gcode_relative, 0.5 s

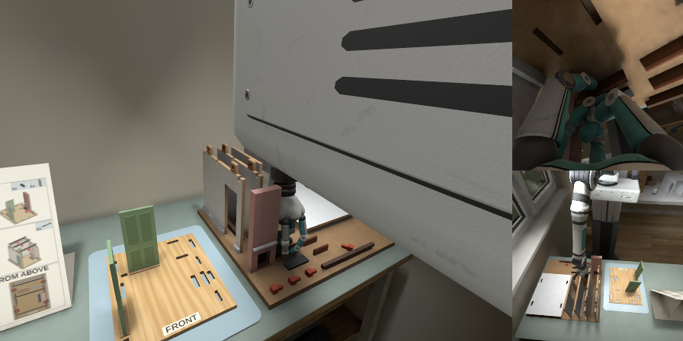R 506 -87 32, -23 4 -97, -97 -8 23, 21, tips 0 -15 144, -20 7 92, 12 16 147, -12 16 146, 14 4 119. Base. Camera 58 258 469, 82 -45 -36, -46 -89 5

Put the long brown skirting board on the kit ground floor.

G91 G1 X0.0 Y0.0 Z0.0 A0.0 B0.0 C0.0 S0.0
M100 (thumb) 0.0 11.1 -0.1
M100 (middle) -6.6 -8.4 -0.8
M100 (ring) 6.7 -8.5 -0.5
